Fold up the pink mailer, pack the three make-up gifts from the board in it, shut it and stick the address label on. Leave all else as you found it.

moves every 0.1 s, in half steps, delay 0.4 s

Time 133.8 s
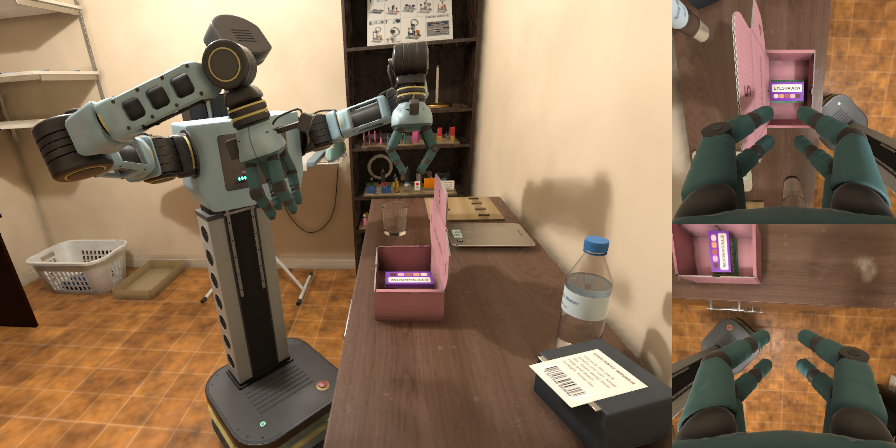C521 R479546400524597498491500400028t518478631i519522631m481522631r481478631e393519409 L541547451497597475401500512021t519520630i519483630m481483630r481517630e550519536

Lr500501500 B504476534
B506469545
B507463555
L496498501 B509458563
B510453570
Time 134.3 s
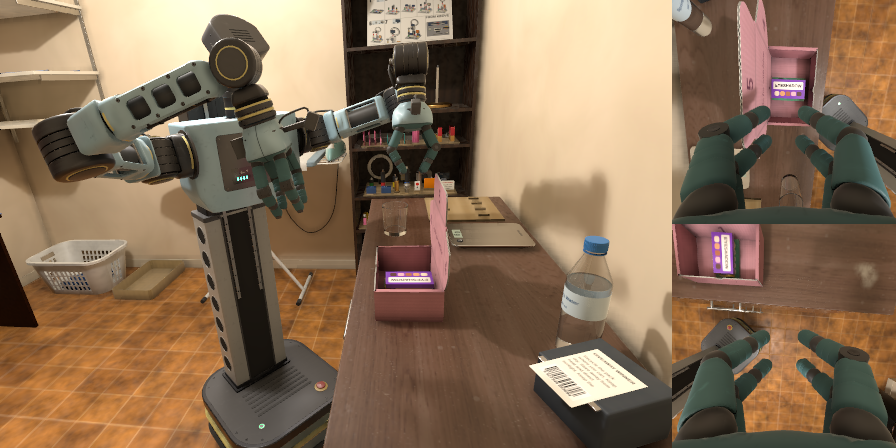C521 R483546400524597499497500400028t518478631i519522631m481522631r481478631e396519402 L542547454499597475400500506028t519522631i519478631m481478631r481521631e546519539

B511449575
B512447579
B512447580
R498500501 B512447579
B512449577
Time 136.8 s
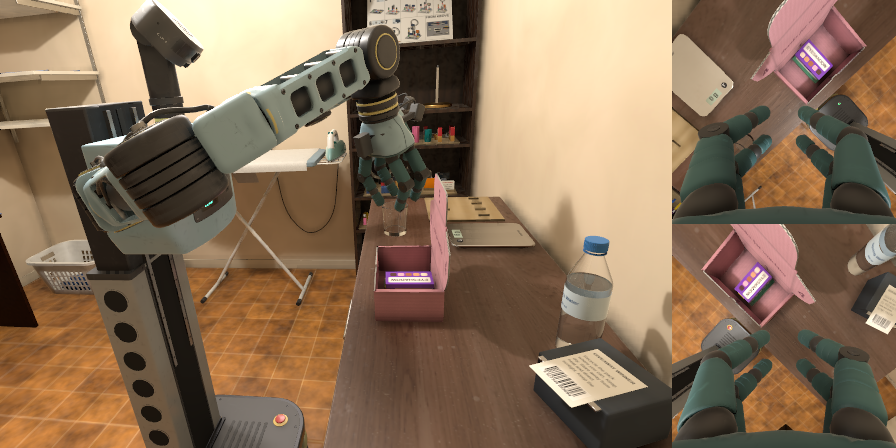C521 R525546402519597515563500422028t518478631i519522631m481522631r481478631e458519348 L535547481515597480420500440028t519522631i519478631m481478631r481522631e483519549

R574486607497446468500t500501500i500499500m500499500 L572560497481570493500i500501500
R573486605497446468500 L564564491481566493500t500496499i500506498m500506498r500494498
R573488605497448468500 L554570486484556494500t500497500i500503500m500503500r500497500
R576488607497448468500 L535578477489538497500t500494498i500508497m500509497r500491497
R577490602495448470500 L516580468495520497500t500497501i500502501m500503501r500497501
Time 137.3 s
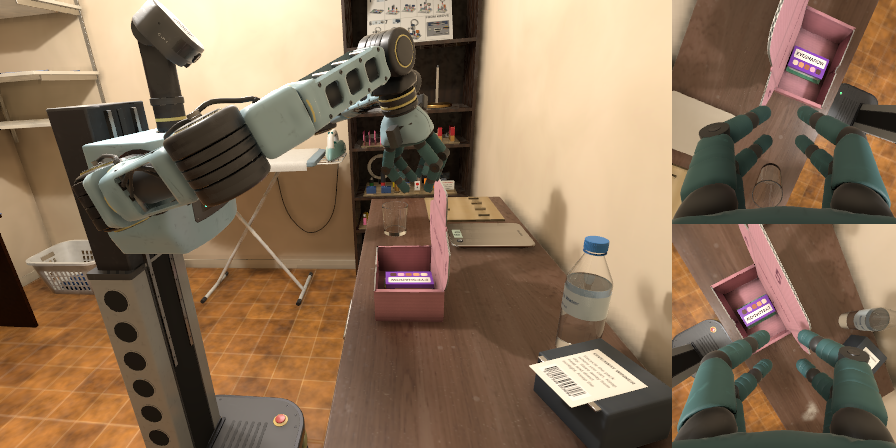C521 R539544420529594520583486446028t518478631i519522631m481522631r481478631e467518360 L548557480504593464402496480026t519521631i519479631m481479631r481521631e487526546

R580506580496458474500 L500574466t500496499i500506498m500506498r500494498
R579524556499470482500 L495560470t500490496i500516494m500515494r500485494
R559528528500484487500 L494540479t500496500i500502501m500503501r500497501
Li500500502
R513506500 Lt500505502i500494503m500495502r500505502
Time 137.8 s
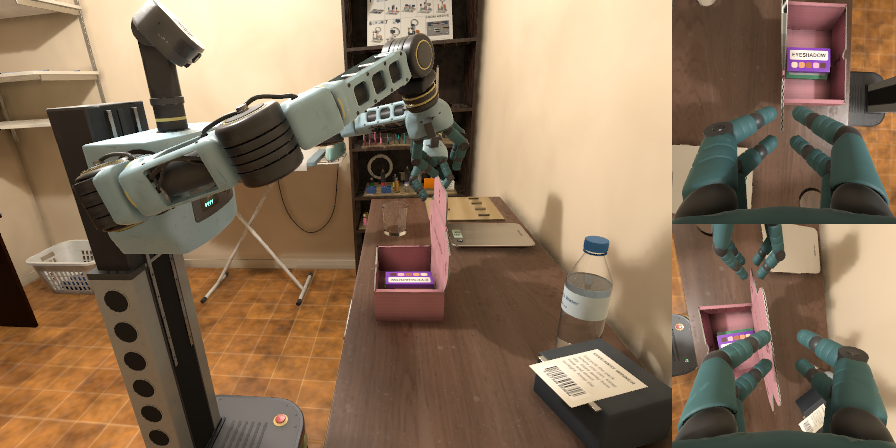C521 R557542443539587530592466482026t518479631i519521631m481521631r481478631e477518383 L557573475493590457401498511014t519516631i519485630m481486630r481514630e492535534

Lt500492497i500513495m500513494r500487494
Lt500482491i500528484m500528484r500472484
Lt500498502i500501502m500501502r500499502
R496500499 Lt500500501i500502499m500503499r500496499
Lt500491495i500516491m500517490r500483490
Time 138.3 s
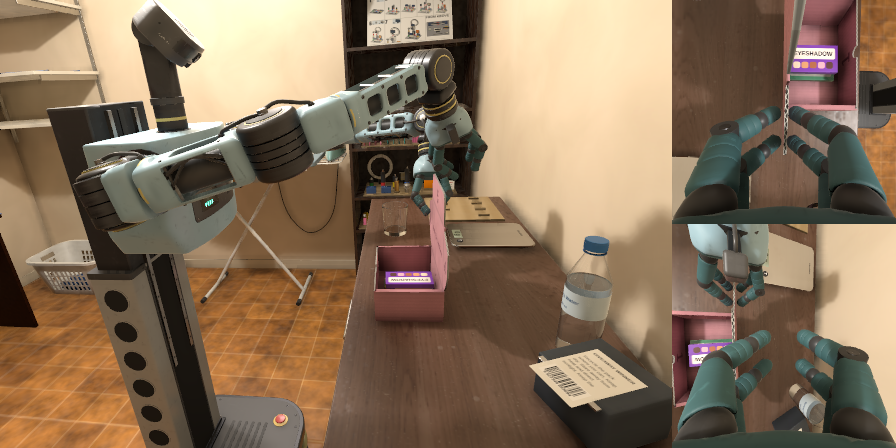C521 R565546446541585533591461489026t518479631i519521631m481521631r481478631e478520391 L556579473494590457401498511008t519513630i519489630m481489630r481511630e493537534

Lt500481487i500530479m500530478r500470478
Lt500480487i500530478m500531477r500469477
Lt500481489i500529479m500530479r500470478
hold
hold
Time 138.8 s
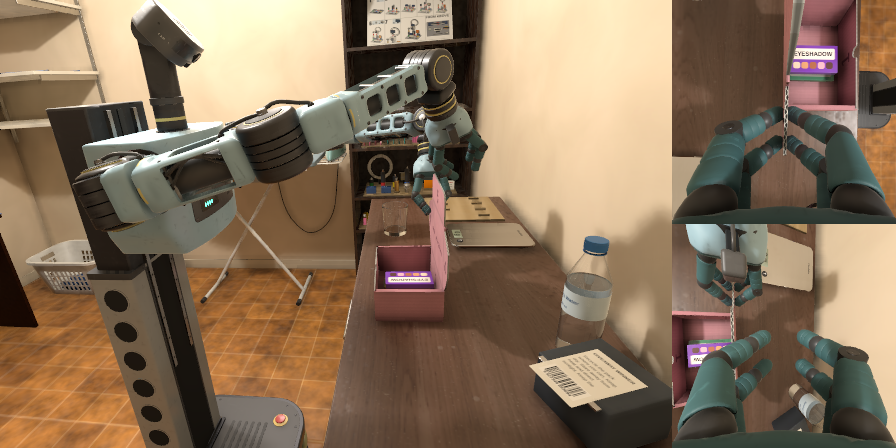C521 R565546446541585533591461489026t518479631i519521631m481521631r481478631e479521391 L556579473494590457401498511000t519508629i519494629m481494629r481507629e493537534

Lt500482489
hold
R495498497 L495496497
R493498498
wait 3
R467502502
R439506504
R418514506
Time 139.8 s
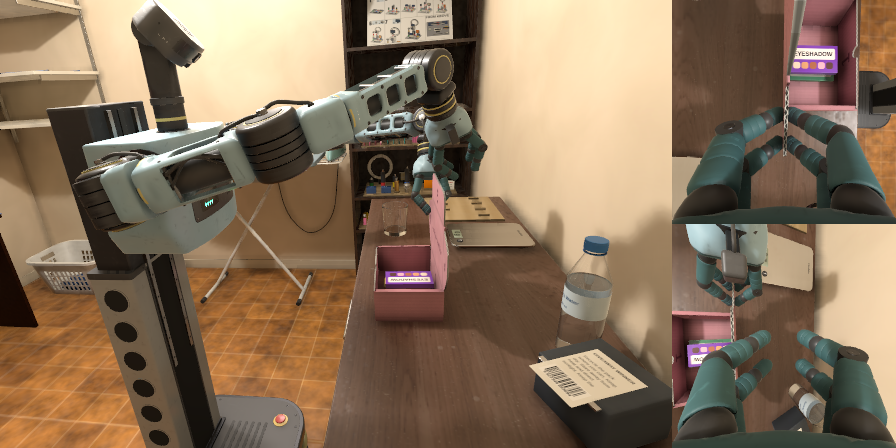C521 R565546446541585533591461488026t518479631i519521631m481521631r481478631e478521391 L556579473494590457401499511000t519507628i519495628m481494629r481506629e493537534

R416522504
R420536505
R429550507
R443566505r500493502 Lt500481489i500527481
R459574504r500491503
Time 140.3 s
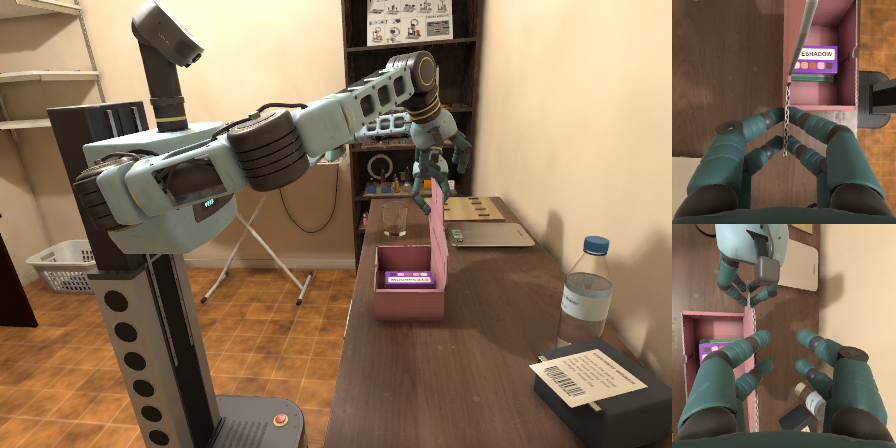C521 R555547447542585533591460488026t518479631i519521631m481521631r481482630e477521380 L556579472494590457401499511000t519508629i519495628m481494629r481506629e493537534

R479572500r500490503
R486554494501498502500r500491502e497516484
R472528462503498503500r500490503 Lt500480489i500525482
R455508426507498508500r500488503
R455494392511496516500r500487503
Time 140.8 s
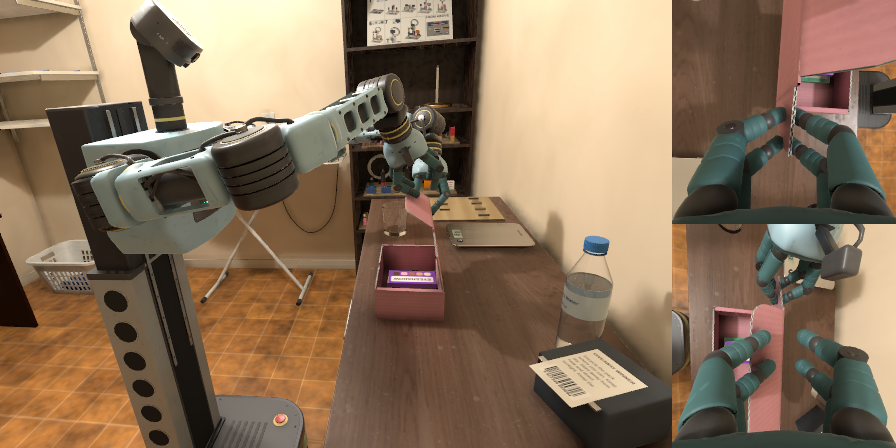C521 R545558449541585533591460488026t518479631i519521631m481521631r481483630e475526371 L556579472494590457401499511000t518509629i519497628m481494629r481507629e493537534

R467490376513496521500r500487503
R493486371516496526500r500489502
R512488367517496530500r500492502
R522494366516498531500
R529504366511500530500r500498501
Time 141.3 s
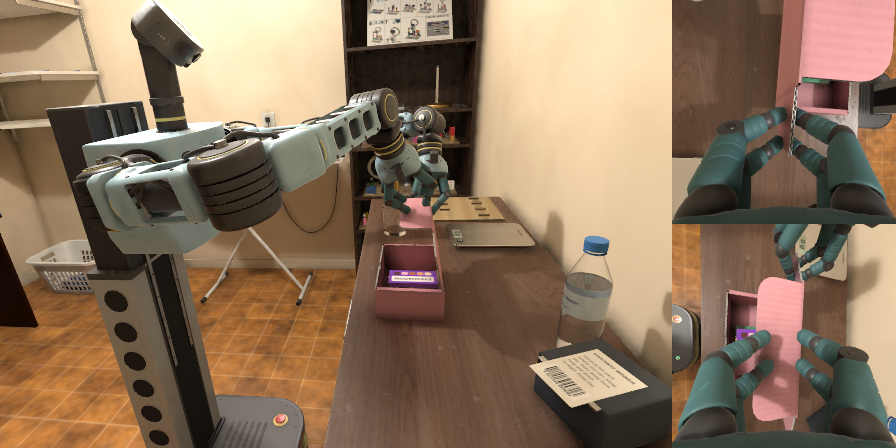C521 R538560435535586538594467488026t518479631i519521631m481521631r481477631e469528358 L556578472494590457401499511000t518509629i519496628m481494629r481507629e493537534

R527520369502506527500r500501500
R526528379495510525500r500506499
R518524413r500507498
R508514452r500506498
R501506481497502503500r500504499
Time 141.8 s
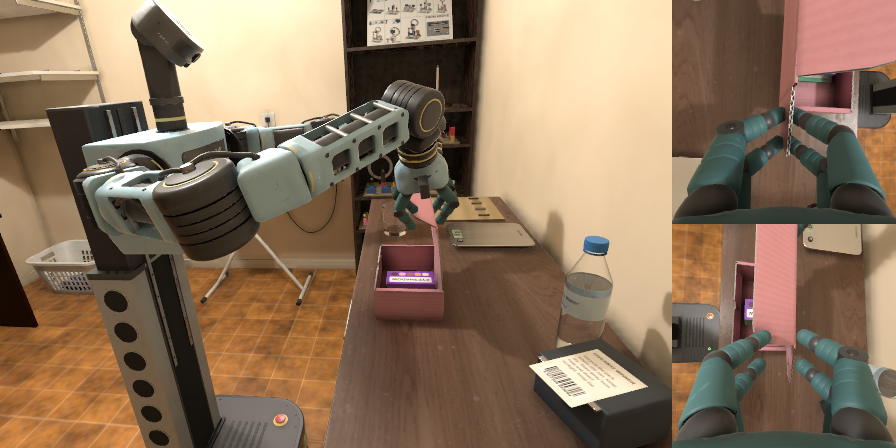C521 R541560409517587546598488486026t518479631i519521631m481521631r481471633e464531352 L556579472494590457401499511000t518509629i519496628m481494629r481507629e493537534

hold
Lm500529478r500469477
R498498501
R498514509499502498500t500503499i500496499m500497499r500504499 Lt500482490i500524484m500528480r500471479
R496540522500506494500t500507498i500490497m500491497r500509497 Li500522485m500527481r500472480
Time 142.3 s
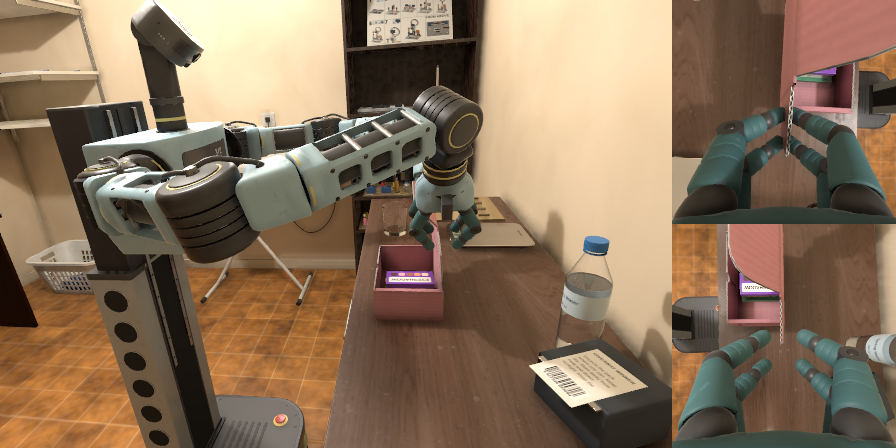C521 R544563398512590543598494483026t518479631i519521631m481521631r481478631e465532352 L556578472494590457401498511000t518509629i519496628m481494629r481507629e493537534

R497562530500506492500t500503499i500496499m500497499r500504499 Lt500483491i500522486m500526483r500473481
R499564532500506492500t500508497i500487495m500487496r500513495 Li500521486m500525483
R502558527t500499501i500501501m500502501r500499501 Lt500484492i500521487m500525484r500474482
R503550524t500505499i500492498m500493498r500507498
R504540520t500498502i500504503m500503503r500496503
Rt500505499i500493498m500493498r500507498
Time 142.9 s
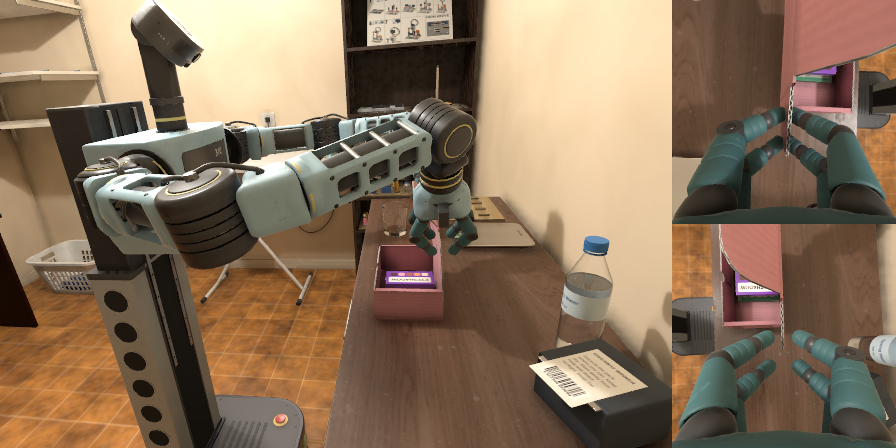C521 R544570401516589542598492480015t518484630i519515630m481516629r481484630e464535351 L556579472494590457401498511000t518509629i519496628m481494628r481507629e493537534

R499510504t500511495i500483492m500483492r500517492
Rt500498501i500504502m500503502r500497502 Lt500485492i500520487m500524484
Rt500500502i500507503m500507503r500493503
Rt500501500i500497499m500497499r500504499
Rt500512495i500481491m500482491r500519491
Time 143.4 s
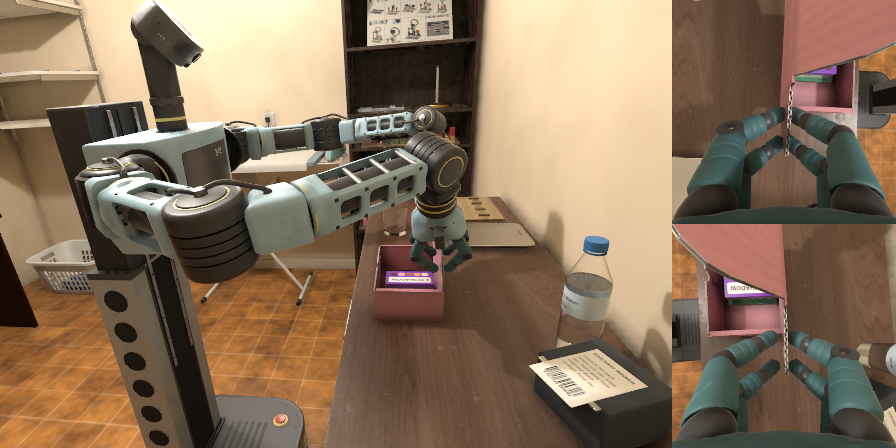C521 R545579405518589542597490479006t518488630i519510629m481511629r481490629e465538352 L556579472494590457401498511000t518509629i519496628m481494629r481507629e493537534

Rt500518490i500471483m500471483r500529483
Rt500497502i500503502m500503502r500497502
Rt500504499i500493497m500492497r500508497
Rt500512495i500482490m500482490r500519490
Rt500516491i500476485m500476485r500525485
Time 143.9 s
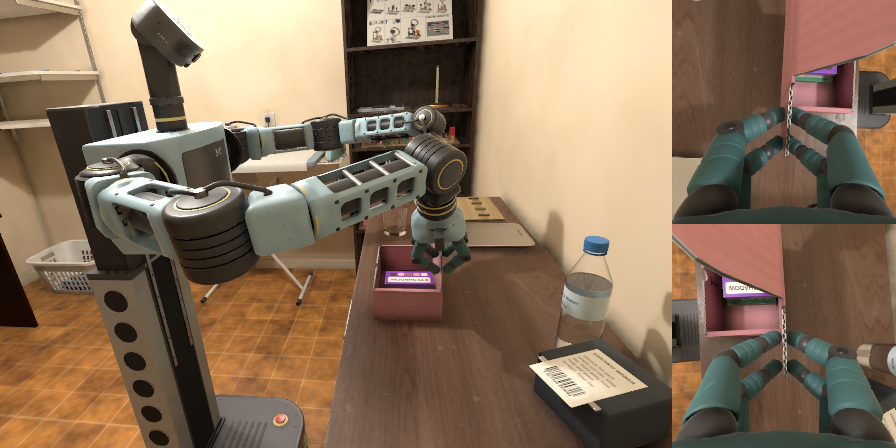C521 R545579405518589542597490479000t518492629i519506628m481507628r481493628e465538352 L556579472494590457401498511000t518509629i519496628m481494629r481507629e493537534

hold
Rr500523485
hold
hold
Li499520488
hold
R499498502
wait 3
R492498502502522501500 L487500498497472490500
R487498506504546505500e484492482 L474500495497444482500
R480498510506572507500e477486473 L464500492495420485500
R475498516508586506500 L457498490494410493500e464488569
R473500521509594502500 L457498484491404498500t501486494i499520488m499525484e474482545
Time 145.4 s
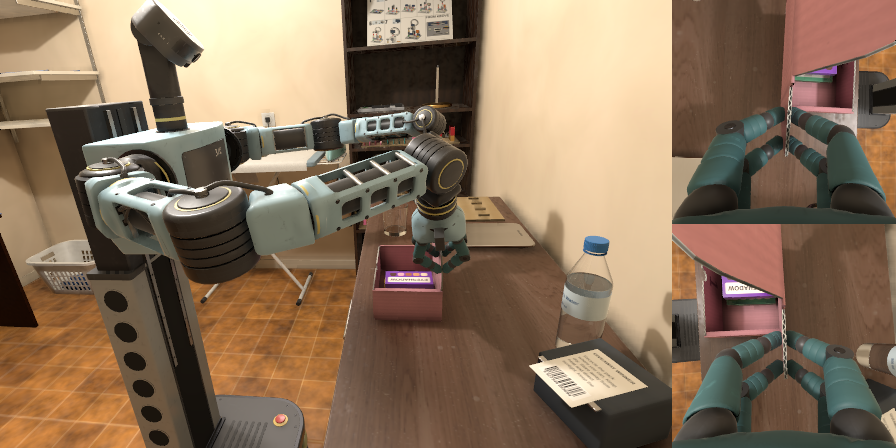C521 R545579405518589542597490479000t518493628i519506629m481507629r481494629e465538352 L556579473494590457401499510000t518509629i519495628m481494629r481507629e492537535

R472502525508596498500 L460500477491402498500
R474502531507596496500 L460502472491402497500
R475502535508596493500 L464502469490402495500t500487493i499522487r499475483
R476504539509596487500t501513493 L463504467489402491500
R476506539511596480500 L464506465487402485500
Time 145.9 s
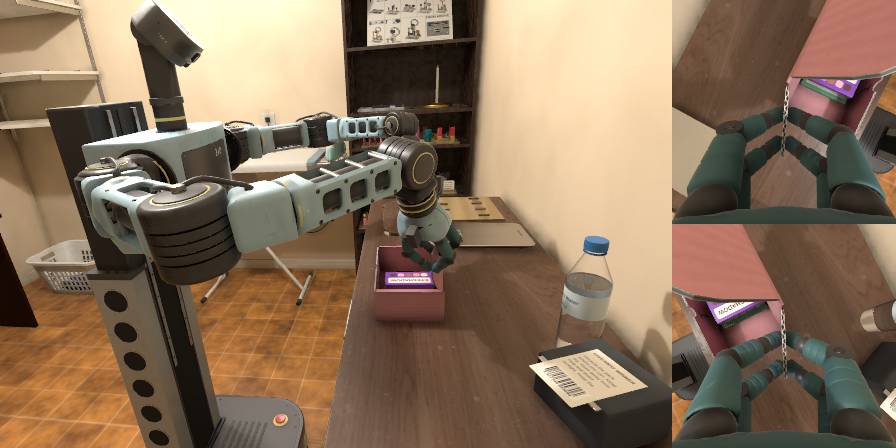C521 R542579407534589531574495433000t518493628i519506629m481507629r481494628e459535346 L551579472525589461411505455000t519508629i519495629m481493629r481506628e485535550

R476510539510590472500 L464510465483410478500
R474514537512580465500 L466516469480420468500i499523486r499475483
R469522530509560453500 L464524477481440458500
R465530523506540444500 L461530487483460449500
R463536515501520439500e509528508 L460538493487480441500e507536488
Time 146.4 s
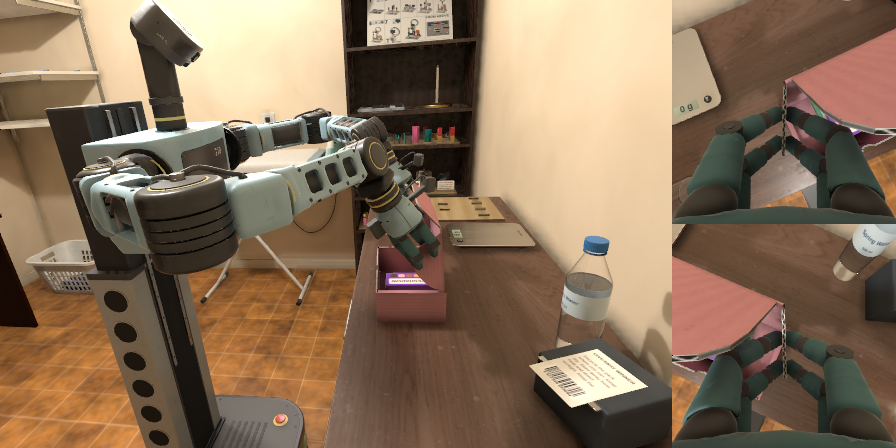C521 R538580412553585505516496401000t519493628i519506629m481507628r481494628e462533349 L544580467550585481460504409000t519507629i519494629m481493629r481506628e487533546

R464540513498508438500 L463542496488492439500
R465540517497500442500e525476534 L465542494492500444500e516470457
R471540515495496449500e547392588 L471540494493504450500e526382400
R481526506495496462500i500476484m500477485e546370599 L484528503497504463500e523360389
R490514495t499509495m500477485r500524484e529404577 Lt500491495i499525485m499525483r499474482e510398416
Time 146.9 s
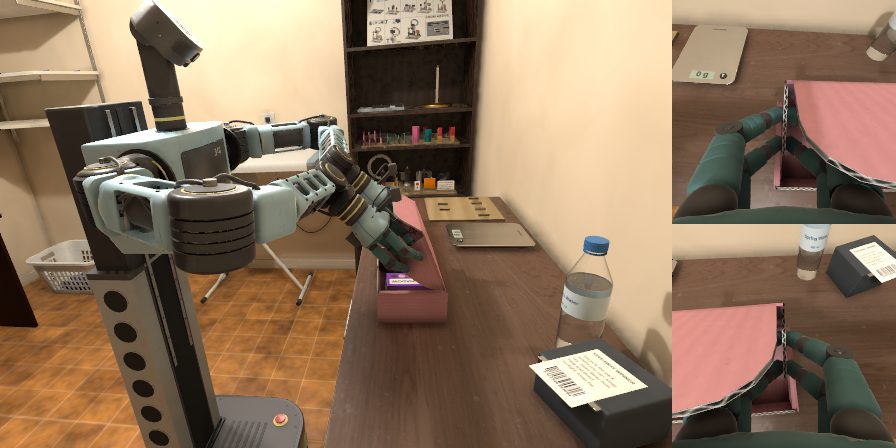C521 R532585416577563486481502402000t519493628i519506629m481507628r481494628e465538353 L538585464578562494493498400000t519507629i519494629m481493629r481506628e489539542

R496502493495498491500t499508496i500472483
Ri500472483 Lt500490495i499525484
R500498500t500510495r500524485 Li499524485m499525484
Ri500474484
hold
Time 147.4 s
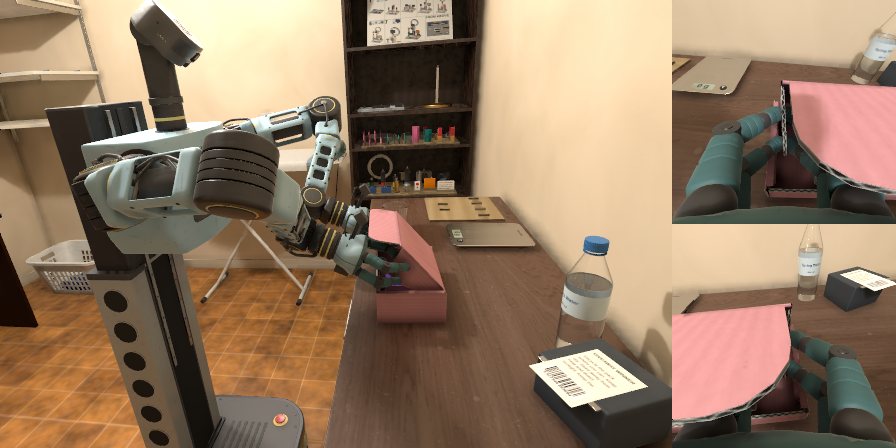C521 R528591417591538486483505402000t519495627i519508629m481506628r481494629e472522365 L534590464592538490491495401000t519506628i519493629m481494629r481507629e492522528

L500500500504500499500
L497500503510504497500
L495500504514506498500t500493497i500515492m500516491r500483490
Lt500499500i500503499m500503499r500497499
Lt500502500i500498500m500498500r500502500
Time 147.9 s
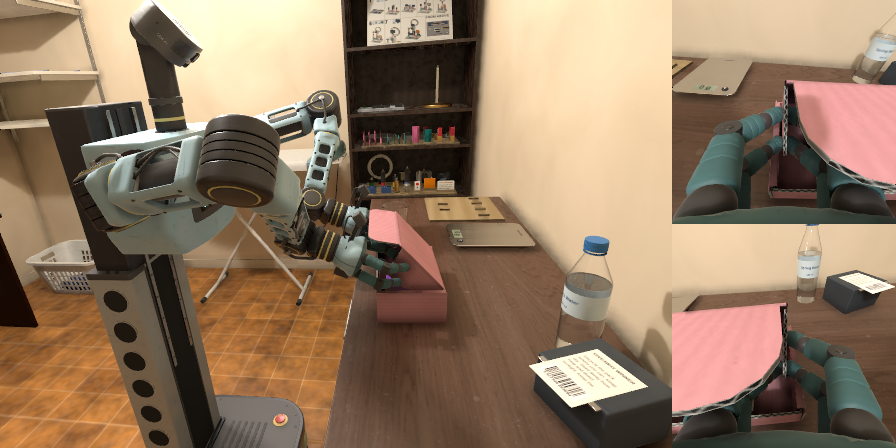C521 R529591417592538486483504401000t519494628i519507629m481507628r481494629e472522366 L534590464592538490491496400000t519507628i519494629m481494629r481507629e492521527

Lt500504500i500497500m500496500r500503500
hold
Lt500501500r500502500
hold
hold
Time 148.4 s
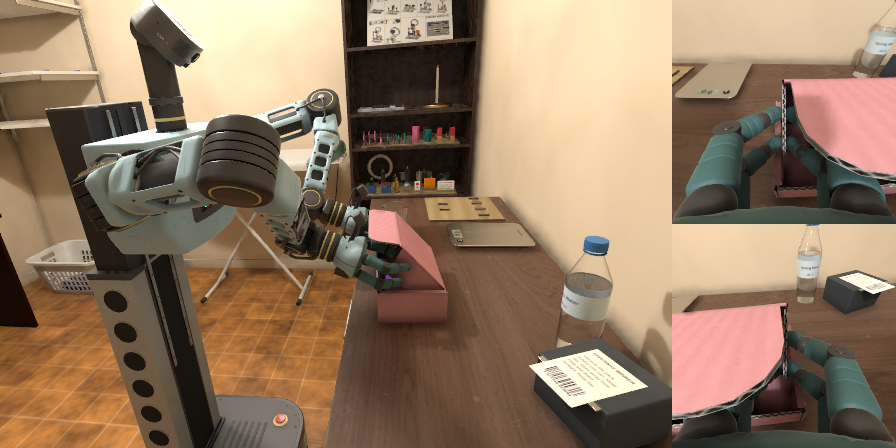C521 R529591417592537486483504401000t519494628i519507629m481507628r481494629e472522366 L533591464592538490488501401002t519509628i519491630m481491629r481509629e492520527

L490494501
L470486503
L451478504i500501499m500501499
L437474506m500502499
L439474506
L454480506m500501500
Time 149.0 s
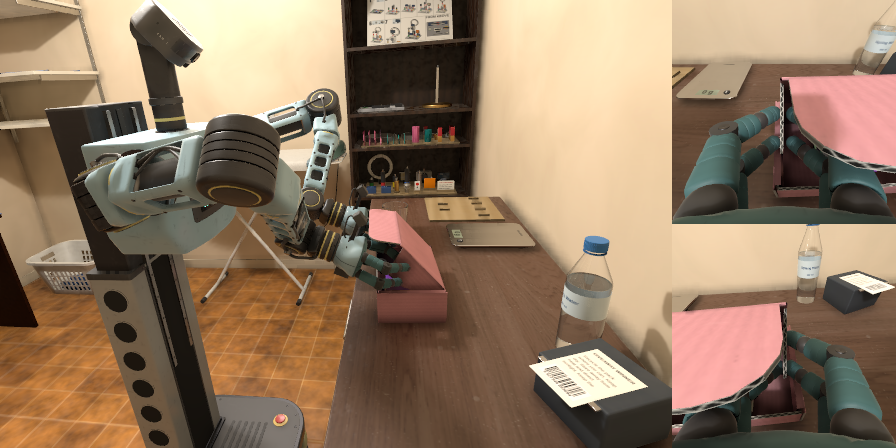C521 R529591417592538486483504401000t519494628i519507629m481507628r481494629e472521366 L532590464592538490489502401005t519510628i519489630m481489629r481511629e492520527

L479488519499500504500t500501501i500499500m500498501r500501500
L510494555499502517500t500503502i500497502m500496502r500503501
L532492586496508535500t500504502r500502501
L547478593491514555500t500497499i500507498m500507498r500492498e387476688
L555466573485520569500t500498501i500502501m500502501r500498501e379500674
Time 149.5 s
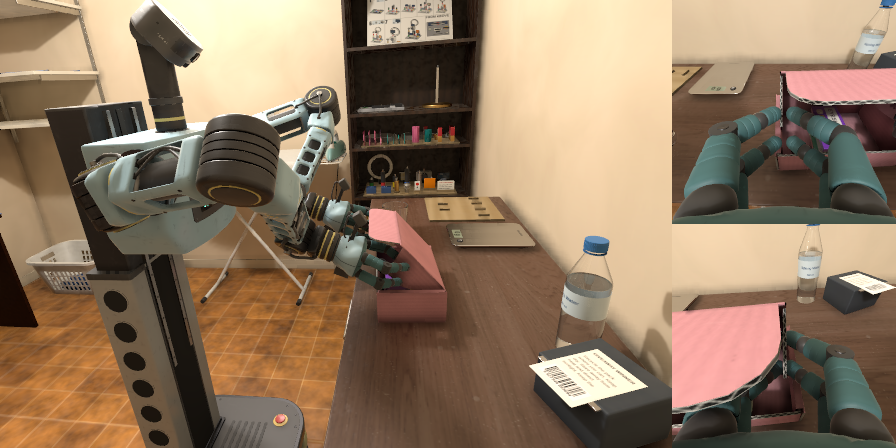C521 R529591417592538486484504401000t519494628i519507629m481507628r481494629e472521366 L522586466592538490488502401004t519510629i519490629m481490628r481511629e491518528

L575460536481522577500t500501501i500500501m500499501r500501501e416518615
L598460498477522576500t500496499i500506498m500505498r500495498e475514535
L618470461474520575500t500496500i500503501m500502501r500498501e537506462
L617480431476516568500t500496501
L594488403480512558500t500498501i500501502r500499502
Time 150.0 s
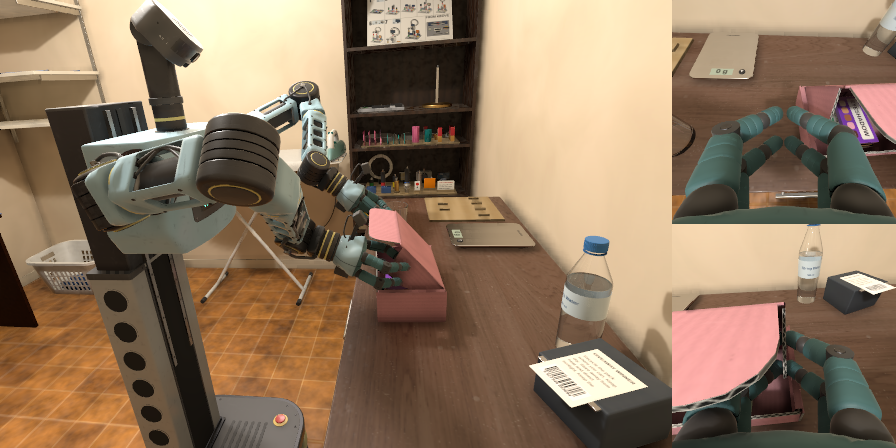C521 R529590418592538486484504401000t519493628i519506629m481507628r481494629e472522366 L531584481571568482482493402004t519511631i519490630m481490630r481509630e474515558

L557490383485510548500t500496501i500503501m500503501r500497501
L516492364491506540500t500496500i500503500m500504500
L485496354497504532500t500494498i500508496m500507497r500493497
L467504349500502521500i500508497m500506498r500494498
R499500498498496501500e500488506 L464512367502502512500i500507497e526504392
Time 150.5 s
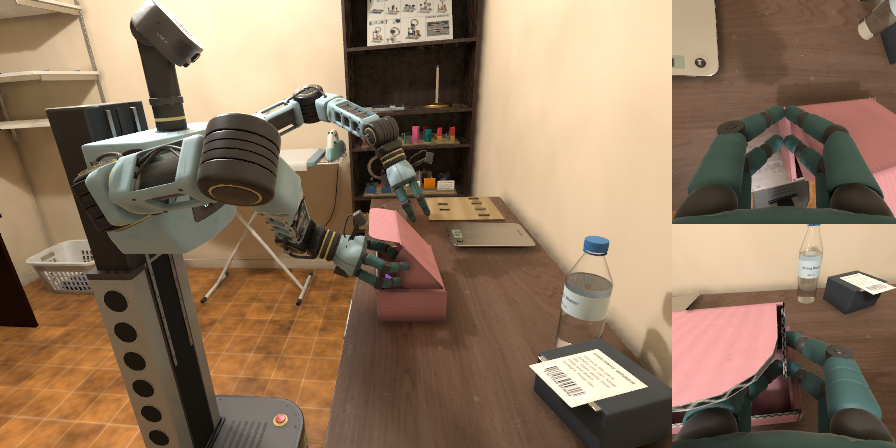C521 R529590417592538486484503401000t519493628i519506629m481507628r481494629e472521366 L552580469531589466481470406000t519507631i519493632m481492631r481507631e485517544

R500500494492488500500e497452524 L473520410i500507497r500494498
R503500489490482501500t500507497i500485491m500486492r500515491e492426542 L484520455
R503498489492486500500t500501500i500497499m500497499r500503499e493436538
R502498493t500498500i500502500m500502500r500498500 Lt500496498
R501498498498498501500t500497500i500504500m500503500r500496500
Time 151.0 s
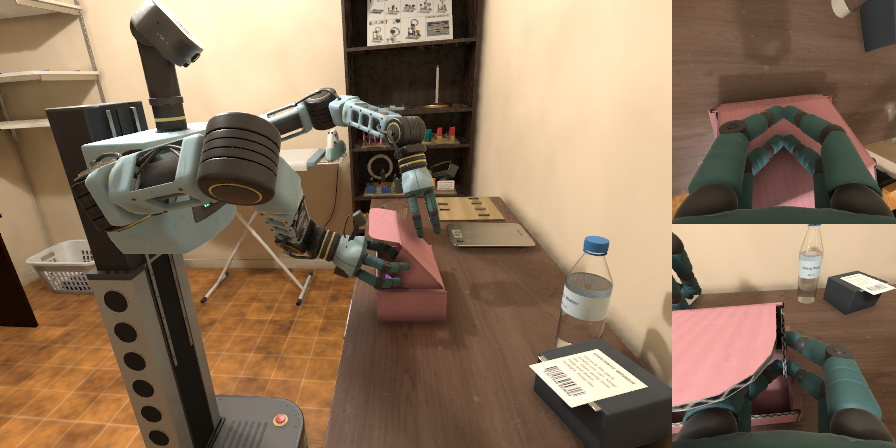C521 R529591417592538488486502401000t519493628i519506629m481507628r481494629e472519367 L547581442516592465484467407000t519506631i519494632m481493631r481506632e493518522

Rt500497500 L496504501500500500500i500506497m500504498r500495497
Lt500497498
hold
Ri500502500m500501500r500499500
R490494501t500498501i500504501m500503501r500497501
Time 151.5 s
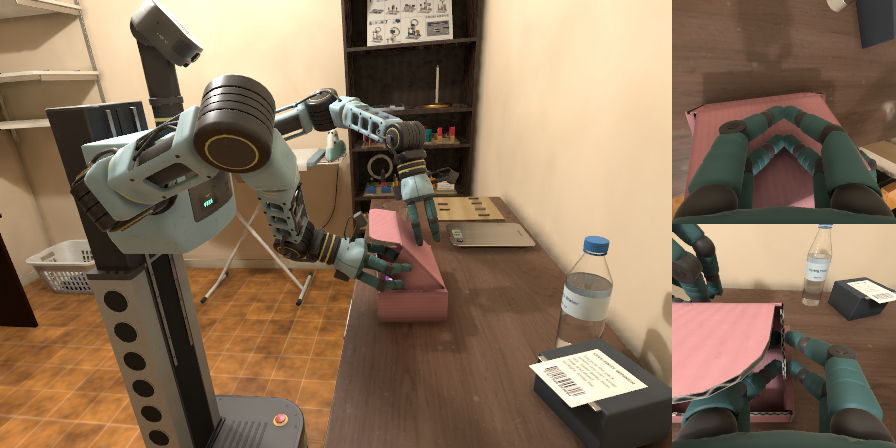C521 R529591416592538492492498400004t519490629i519509629m481510629r481490629e471511372 L547582440516592464484467407000t519506631i519494631m481494631r481506632e493519520

R469488501t500496502i500505502m500505502r500495502 Li500505498r500495498
R449480503t500496502m500505502 Lm500503499
R437474504t500497501i500503501 Lt500497499
R439474506i500502501r500498501
R455480503 Li500504498r500496498
R461488516500500506500 Lm500502499
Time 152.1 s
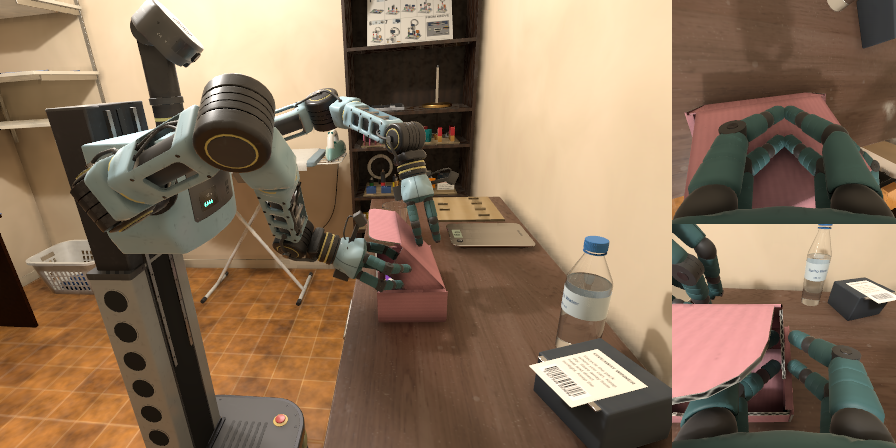C521 R527590416592538492492498400011t519486630i519514630m481513630r481487630e470510371 L547582440516592464484467407000t519506631i519494631m481494631r481507631e493519520

R450496550502502522500e503488524 Lm500502499
R435492584506504540500t500501500i500497499m500499500r500502499e502480535 Lm500502499
R430476607506504555500t500504498i500492497m500493498r500508497 Lt500498499
R439452608506504563500t500501500i500498500m500499500r500502500 Lm500502499
R456424603506502569500t500506498i500491497m500491497r500509497
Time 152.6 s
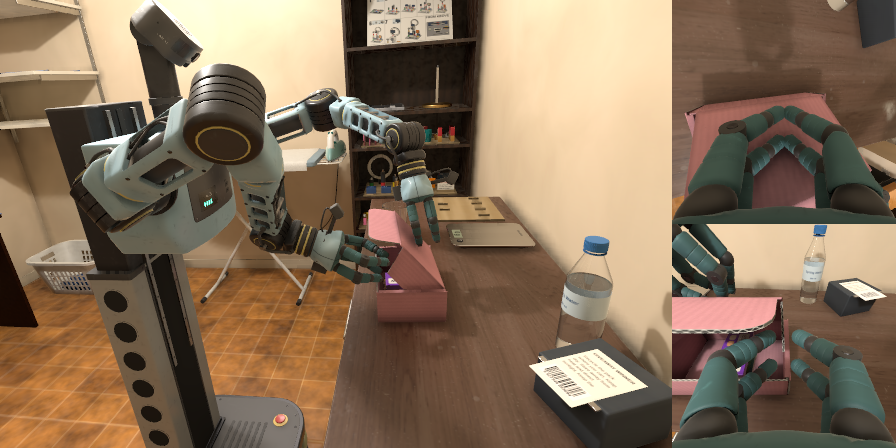C521 R517586418592539492492498400016t519484631i519516631m481516631r481484631e469507371 L547582440516592464484467407000t519506631i519494631m481494631r481507631e493519520

R488408591508500575500t500499501i500502501m500502501r500497501 Lr500496498
R532410572510498581500t500502500i500495499m500495499r500504499
R557428550512498574500t500497502i500505502m500504502r500495502
R550454529511498551500
R529478512508498527500 Lm500502499
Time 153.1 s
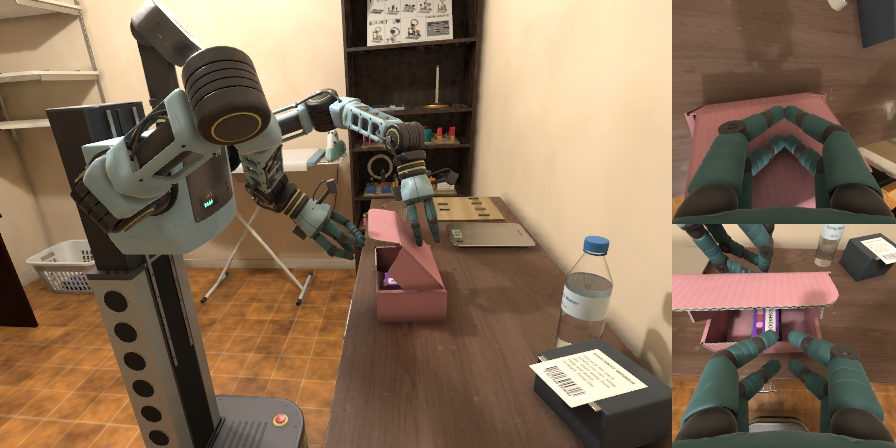C521 R506579437570571491489498401006t519488630i519510629m481511629r481490629e467501376 L547583440516592464484467407000t519507631i519494631m481494630r481507631e493519520

Rr500498501
R500496500i500501500 L496498499
Lr500497498
hold
Li500503498
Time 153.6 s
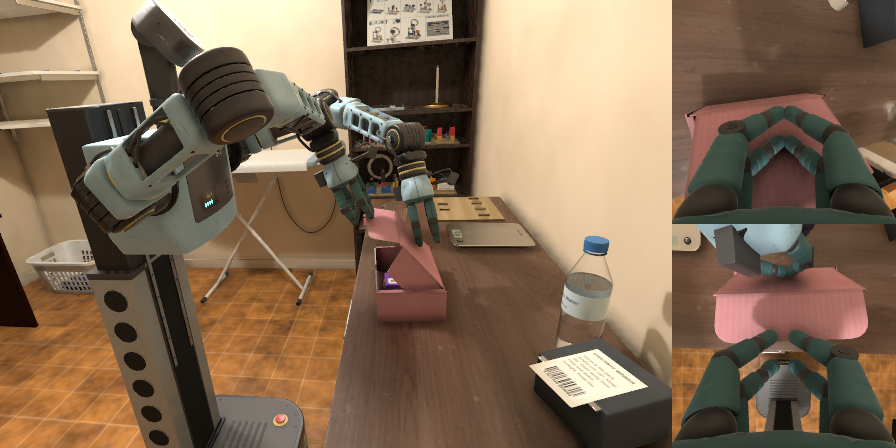C521 R513569445537593496490500401012t519486631i519514631m481513631r481486631e468503376 L547583440516592464484467407000t519507631i519494631m481494630r481507631e493519520

hold
L498502501m500502499
R499500498
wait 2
R498500501 Lt500498499
Lm500501499
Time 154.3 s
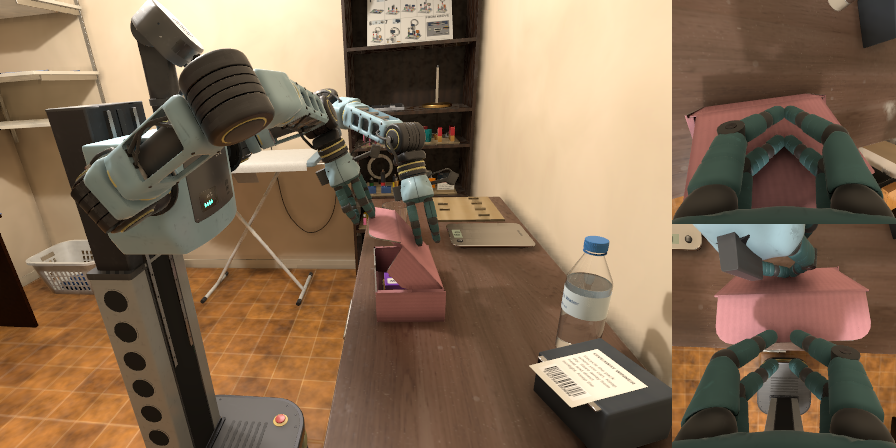C521 R513568445537593496490500400012t519486631i519514631m481514631r481486631e468503376 L547583440516592464484467407000t519507631i519493631m481494630r481507630e493519520

R498500501
R510506499501498502500 L499498502500498500500
R522516498500494506500 L497494505500494500500
R524528497499494496500 L504496507
R514538498499496482500 L512502505
R502540499498498465500 L521520502
R494540500497500455500 L523540499
